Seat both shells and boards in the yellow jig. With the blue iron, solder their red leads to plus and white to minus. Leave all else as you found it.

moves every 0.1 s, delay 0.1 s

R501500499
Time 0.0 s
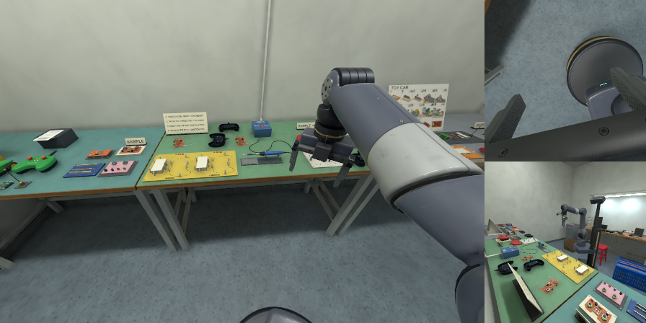C538 R547579333500600501586501449110e547530249 E531539

R500498499
R500494499e500495500
R500490500e500489500
R501485500e500484500
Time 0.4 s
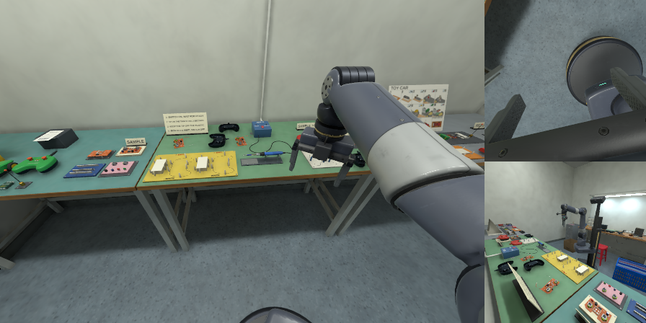C538 R547579333500600501586500449110e547531249 E531539

R501481499e500481500
R501476499e500479500
R500473499e500479501
R500476499e500480501
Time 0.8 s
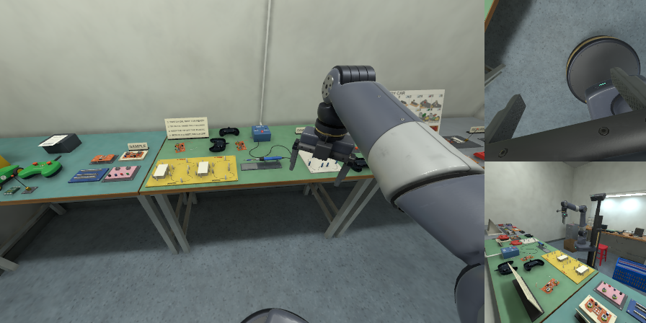C538 R547578333500600501586501449110e547531249 E531539

R500479499e500480500
R501479500e500480500
R501480500e500480500
R501480499e500480500
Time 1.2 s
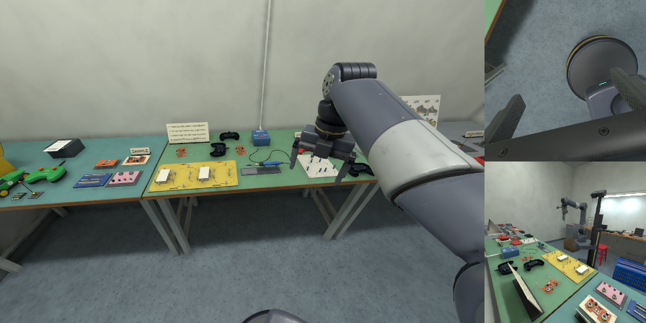C538 R547577333500600501586501449110e547531249 E531539

R500481499e500480499
R500479499e500480500
R501480499e500480500
R501480499e500480500
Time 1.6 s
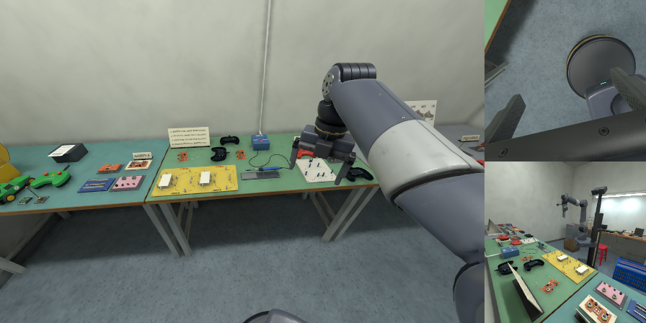C538 R547577333500600501586500449110e547531249 E531539

R501480499e500480500
R500480499e500480500
R500479499e500480500
R501479499e500480500
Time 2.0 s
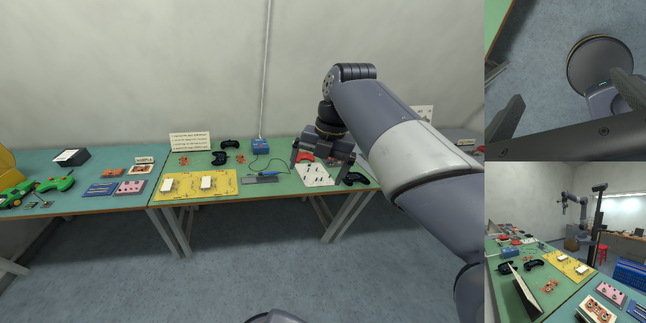C538 R547577333500600500586500449110e547531249 E531539

R501480500e500480500
R501480500e500479500
R500480499e500479500
R500479499e500479500
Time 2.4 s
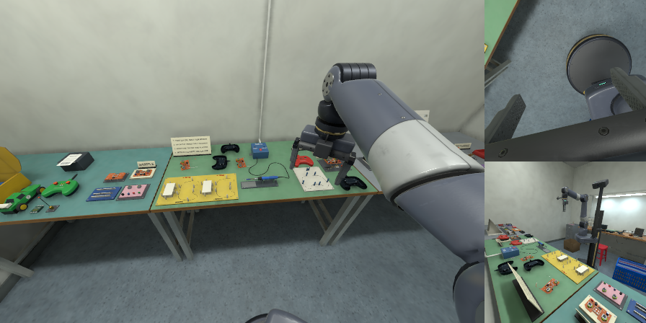C538 R547578333500600501586500449110e547531249 E531539

R501479499e500479500
R501479499e500479500
R501482499e500479499
R500486499e500481499
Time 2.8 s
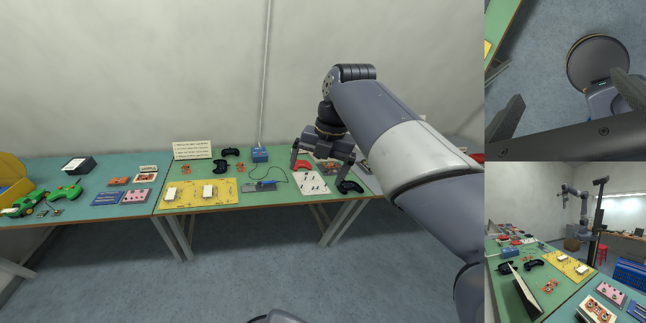C538 R547578333500600501586500449110e547531249 E531539

R501492499e500488499
hold
hold
hold
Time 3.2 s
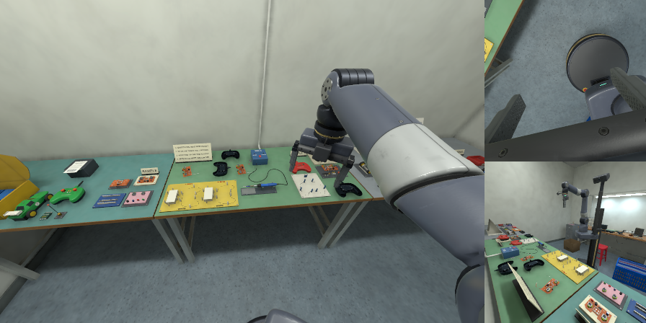C538 R547580333500600500586500449110e547530249 E531539

R500498499
hold
hold
B504502504
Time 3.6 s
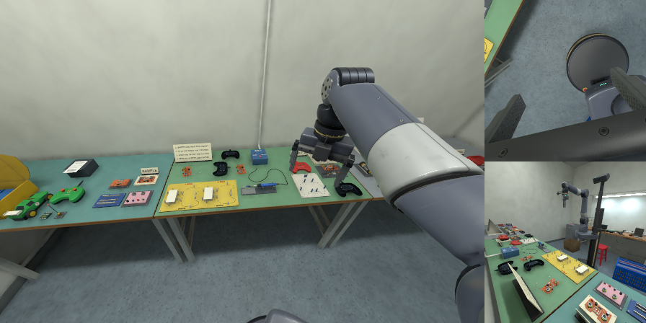C538 R547579333500600501586500449110e547530249 E531539

B511507510
B520512517
B527516523
B533519529
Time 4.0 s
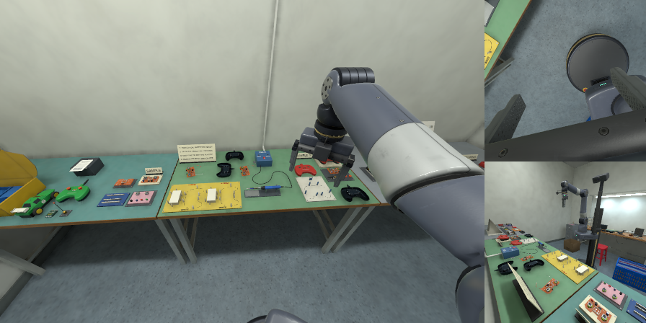C538 R547579333500600501586501449110e548530247 E531539

B539524535
B545528541
B549531545
B553533548
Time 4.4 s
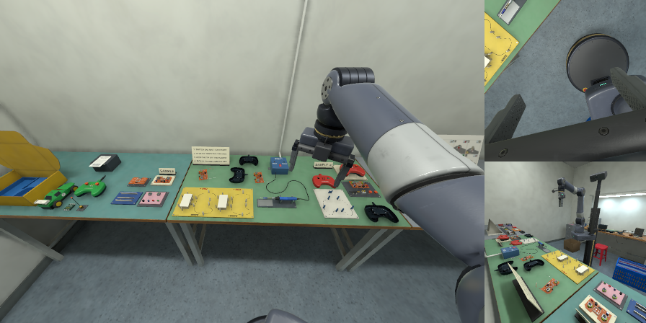C538 R547579333500600501586501449110e548530246 E531539

B555534550
B557536553
B559538554
B560538554
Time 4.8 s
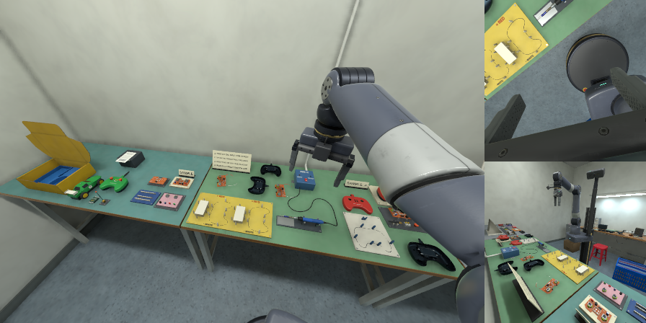C538 R547579333500600501586501449110e548530245 E531539

B558537553
B557536552
B554534549
B551531546
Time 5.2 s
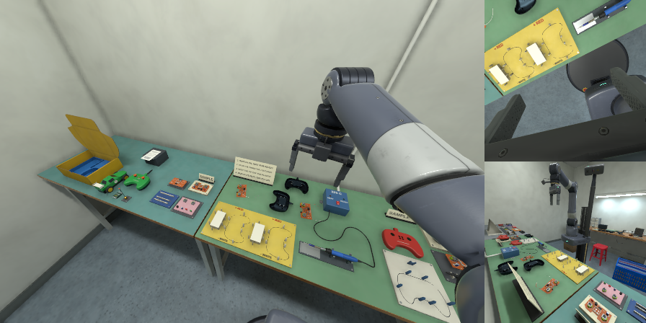C538 R547579333500600500586500449110e548530245 E531539

B547529543
B542526538
B536522533
B529518527
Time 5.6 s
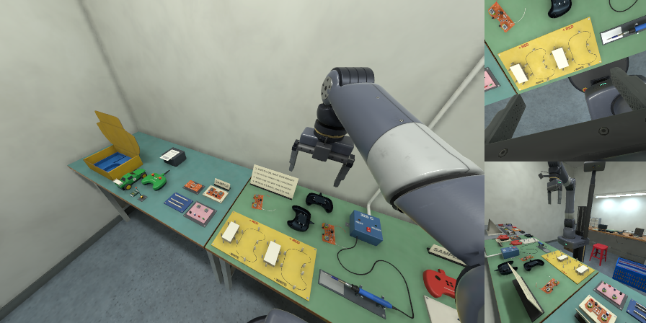C538 R547579333500600500586500449110e548530246 E531539

B522514520
B516509513
B508504507
hold
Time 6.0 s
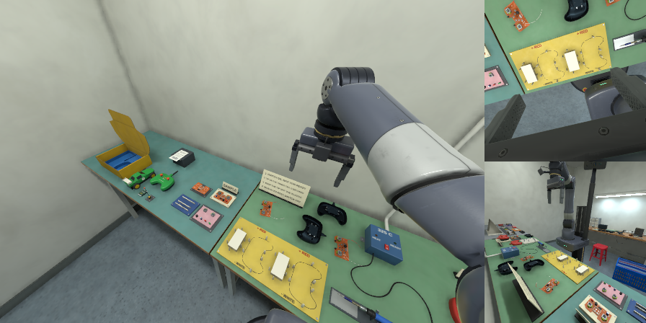C538 R547579333500600500586500449110e547530248 E531539

hold
hold
hold
E497502
E479511
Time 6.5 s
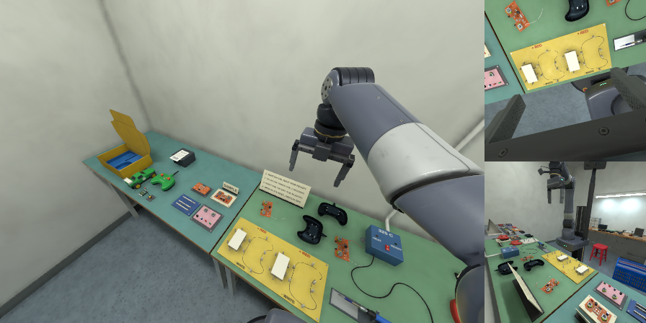C538 R547579333500600501586500449110e547530249 E531539

E449526
E418541
E400550
E403549
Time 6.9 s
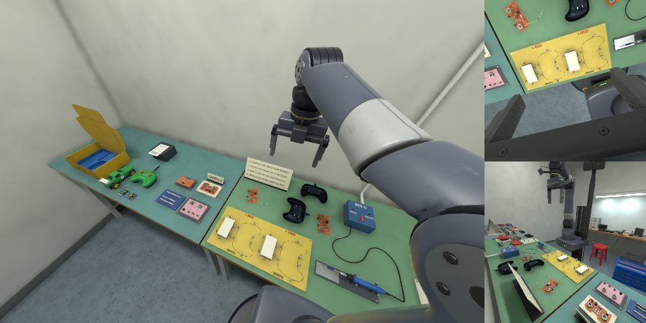C543 R529577341500600500594500465110e543528258 E521544

E428537
hold
hold
hold
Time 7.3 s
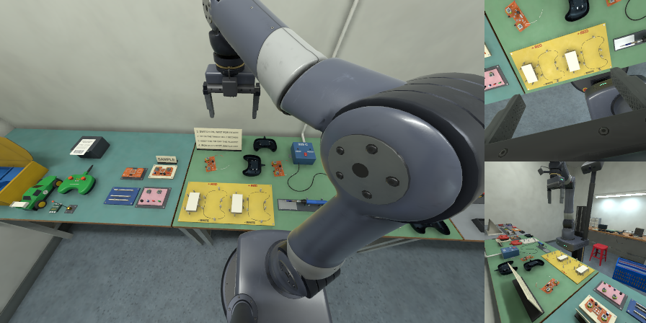C553 R489574347500600500600500499110e531525273 E501554

hold
hold
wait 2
R508505503500500500460
R517511508500500500460
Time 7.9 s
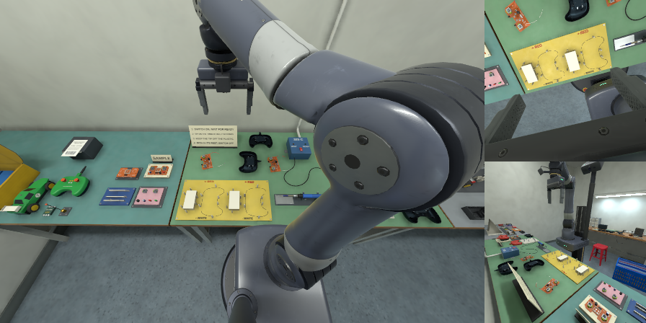C554 R487574347500600500600500501110e530524274 E500554

R528519514500500500460
R536525517500500500460
R541529520500500500460
R541530521500500500460
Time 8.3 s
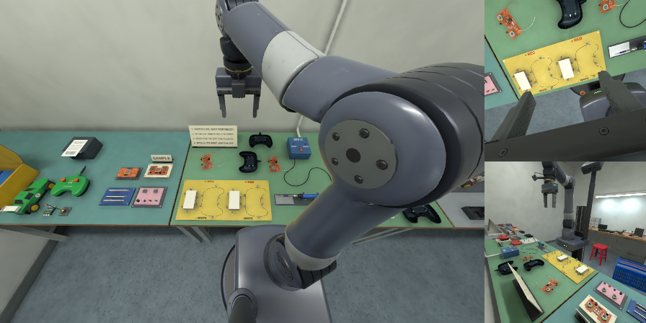C554 R497582352499600500600501501077e532524275 E500554

R540529520500500500460
R541529520500500500460
R541529521501500499460
R541530521501501499460
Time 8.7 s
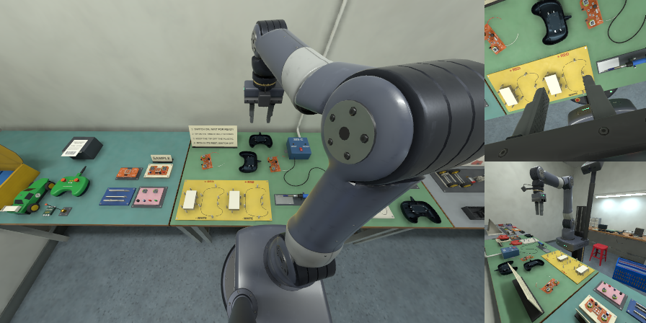C554 R515595362499600500600501501041e533525280 E500554

R541530520
R541530520500500500500
R540529521
R541529521
